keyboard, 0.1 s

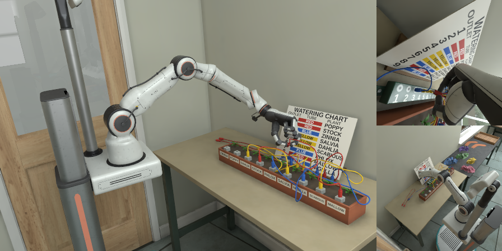R 415 624 1367, 1 72 -69, 100 -1 0, 0, tips 24 51 154, 26 79 157, 9 64 88, -14 62 79, -31 60 72. Base. Camera 1558, -3 33 94, 100 10 0

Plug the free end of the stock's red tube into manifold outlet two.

> a1 f14 w6
